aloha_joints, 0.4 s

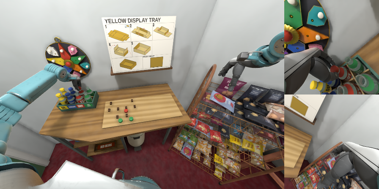R joints 74 39 -41 97 50 -99 36, 565 -254 338, 0 0 -100, 100 0 0, 96, tips 15 -12 123, 21 106 124, 4 106 125. L joints 40 65 -28 72 47 -60 29, 518 613 145, -1 6 -100, -86 -51 -2, 23, tips 14 -27 124, 22 -65 125, 4 -65 125. Torso joints 384. Base. Camera 123 22 594, 69 19 -70, 26 -96 0
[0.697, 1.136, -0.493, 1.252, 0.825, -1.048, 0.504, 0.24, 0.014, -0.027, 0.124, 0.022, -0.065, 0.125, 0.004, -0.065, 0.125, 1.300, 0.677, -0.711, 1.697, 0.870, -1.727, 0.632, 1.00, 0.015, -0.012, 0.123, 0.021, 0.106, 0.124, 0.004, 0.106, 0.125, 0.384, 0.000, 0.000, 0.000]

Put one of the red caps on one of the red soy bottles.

[0.696, 1.135, -0.494, 1.251, 0.824, -1.046, 0.504, 0.31, 0.014, -0.023, 0.124, 0.022, -0.069, 0.125, 0.004, -0.068, 0.125, 1.300, 0.677, -0.711, 1.697, 0.870, -1.727, 0.632, 1.00, 0.015, -0.012, 0.123, 0.021, 0.106, 0.124, 0.004, 0.106, 0.125, 0.384, 0.000, 0.000, 0.000]
